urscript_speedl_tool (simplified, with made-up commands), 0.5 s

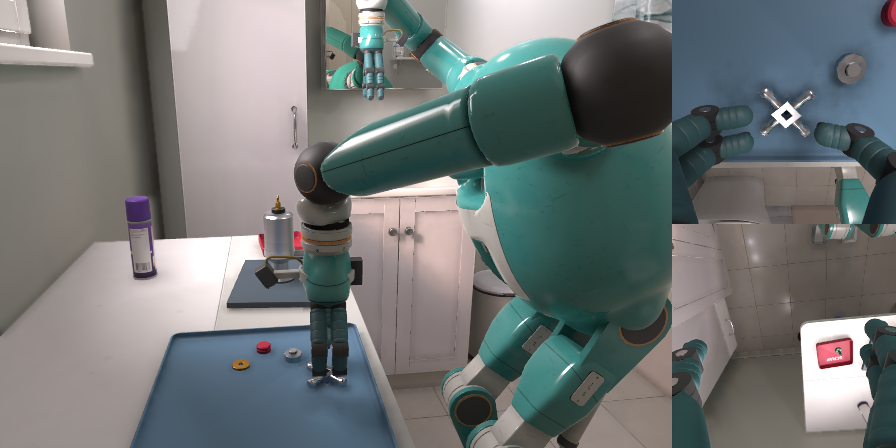R 82 45 1286, 0 100 0, 9 0 -100, 126, tips 0 -75 146, 12 74 147, -12 74 147. L -12 343 585, 0 100 0, -6 0 100, 45, tips 0 32 129, 12 -30 131, -12 -31 130. Base. Camera 374, 0 28 96, 100 0 0

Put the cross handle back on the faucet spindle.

right: speedl(in_tool([0.000, 0.000, 0.000, 0.00, 0.00, 0.00]), a=5)
right: rq_move(0)
right: set_thumb([0.000, 0.000, 0.000])
right: set_index([0.000, 0.000, 0.000])
right: set_middle([0.000, 0.000, 0.000])
left: speedl(in_tool([0.000, -0.005, 0.017, -0.01, -0.01, 0.00]), a=5)
left: rq_move(164)
left: set_thumb([0.000, 0.000, 0.000])
left: set_index([0.000, 0.000, 0.000])
left: set_middle([0.000, 0.000, 0.000])
set_base([0.000, 0.000, 0.000])
